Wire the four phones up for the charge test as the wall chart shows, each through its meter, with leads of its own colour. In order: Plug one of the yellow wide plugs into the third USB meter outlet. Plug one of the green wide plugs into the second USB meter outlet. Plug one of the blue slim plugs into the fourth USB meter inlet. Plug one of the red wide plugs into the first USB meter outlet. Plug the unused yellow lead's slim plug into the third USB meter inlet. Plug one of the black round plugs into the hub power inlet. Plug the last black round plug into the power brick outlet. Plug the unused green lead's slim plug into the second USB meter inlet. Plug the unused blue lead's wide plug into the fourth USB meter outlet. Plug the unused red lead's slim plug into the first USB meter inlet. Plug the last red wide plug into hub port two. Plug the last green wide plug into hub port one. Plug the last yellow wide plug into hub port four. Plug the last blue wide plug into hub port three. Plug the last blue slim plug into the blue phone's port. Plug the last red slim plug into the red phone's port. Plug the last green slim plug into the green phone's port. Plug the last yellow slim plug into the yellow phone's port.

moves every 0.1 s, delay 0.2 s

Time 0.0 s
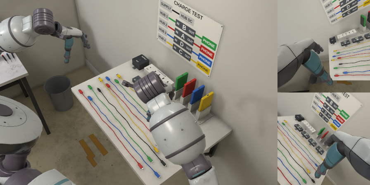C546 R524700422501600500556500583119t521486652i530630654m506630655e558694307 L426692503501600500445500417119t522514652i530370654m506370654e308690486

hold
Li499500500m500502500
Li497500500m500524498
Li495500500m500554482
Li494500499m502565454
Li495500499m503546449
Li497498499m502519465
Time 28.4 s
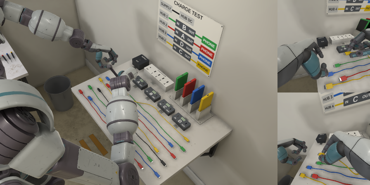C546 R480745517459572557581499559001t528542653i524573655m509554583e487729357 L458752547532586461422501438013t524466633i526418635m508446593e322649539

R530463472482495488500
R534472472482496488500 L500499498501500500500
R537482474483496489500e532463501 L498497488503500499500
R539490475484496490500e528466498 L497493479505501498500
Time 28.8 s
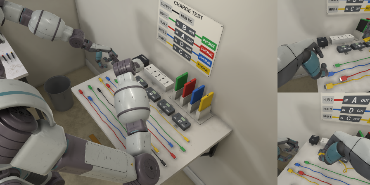C546 R493728503472590534577500563001t528542653i524573655m509554583e508711358 L458752547532586461422501438013t524466633i526418635m508446593e322649539

R538495477485497490500e523471497 L495490471508501498500
R536498479487497491500e518476498 L495488466509501497500
R534498481488497492500e516479498 L495487463510501496500
R538499479486497491500e516477497 L494485459511502496500
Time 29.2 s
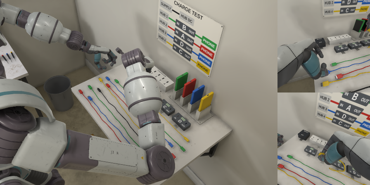C546 R507724494483597515575503566001t528542653i524573655m509554583e516702357 L457750540533588467421506439013t524466633i526418635m508446593e317651537

R542500477485497489500e516475497 L494485451512502495500
R547499475484497488500e516473496 L496483447514503494500
R547500474483497488500e515475497 L499484446515503494500
R542506476483496488500e511480499 L512489452516503494500
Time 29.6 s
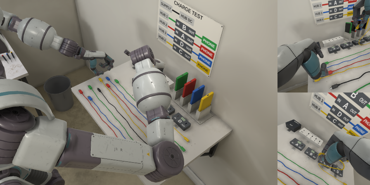C546 R526724483498600494572505569001t528542653i524573655m509554583e524690355 L454743521538591482421522443013t524465633i526418635m508446593e308656533

R536513480483496488500e508485502 L528496460516502494500
R525528488484496488500e502494510 L542504471516502495500e537551498
R514541495484497488500e497502517 L548509479515502495500e543553496
R504549500485497489500e492509521 L550511483514503495500
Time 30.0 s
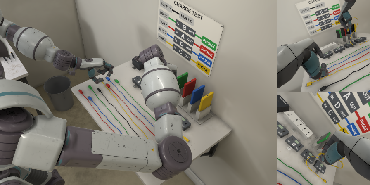C546 R541726473513596474570510570001t528542653i524573655m509554583e527684355 L459739505544590499421538452013t524465633i526418635m508446593e312665532

R499549502487497490500e490512521 L549510484514503495500
R497541502492498494500e490512515 L543508486512502496500
R498529501 L534507489510501497500
R500514500 L520503493506501498500
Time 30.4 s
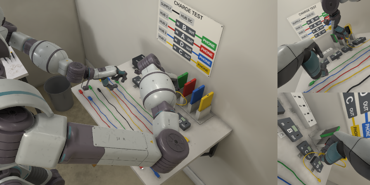C546 R546743471528585455569514571001t528542653i524573655m509554583e525686362 L479742498550585515423552464013t524465633i526418635m508446593e330684530

L507503497
L500501500
hold
R499501500
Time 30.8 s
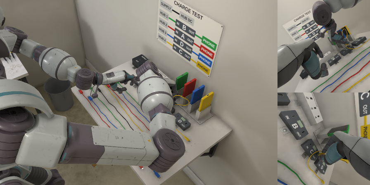C546 R546751471530583453569515571001t528542653i524573655m509554583e523689364 L489744495553582522424557470013t524465633i526418635m508446593e339692528

hold
hold
hold
hold
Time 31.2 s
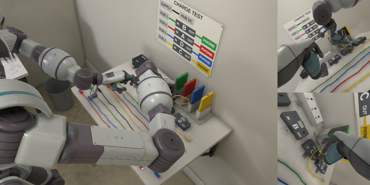C546 R546751471530583453569515571001t528542653i524573655m509554583e523689364 L489744495553582522424557470013t524465633i526418635m508446593e339692528

L500500500
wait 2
R501502500500499500500
R501504501501497500500
R500505500
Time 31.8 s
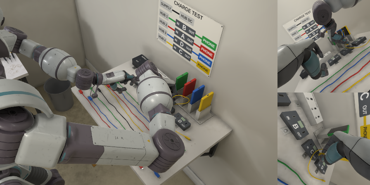C546 R546751471530583453569515571001t528542653i524573655m509554583e523689364 L489744495553582522424557470013t524465633i526418635m508446593e339692528

R500504500
R500503500
R500502500
R498501499
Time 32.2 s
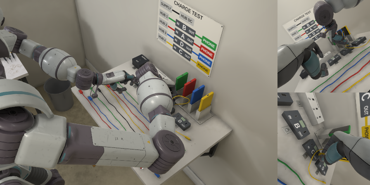C546 R546753471532583455567514573001t528542653i524573655m509554583e523690363 L489744495553582522424557470013t524465633i526418635m508446593e339692528

R498501498
R498501497
R498501498
R498501499500498501500
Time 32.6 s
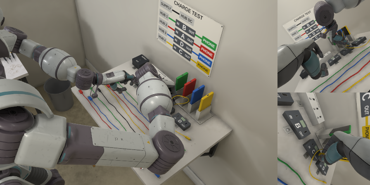C546 R545754471532583455567514573001t528542653i524573655m509554583e522690363 L489744495553582522424557470013t524465633i526418635m508446593e339692528

R498501499500495501500
R500501500500495500500
R502502501500498500500
R503502502500504500500
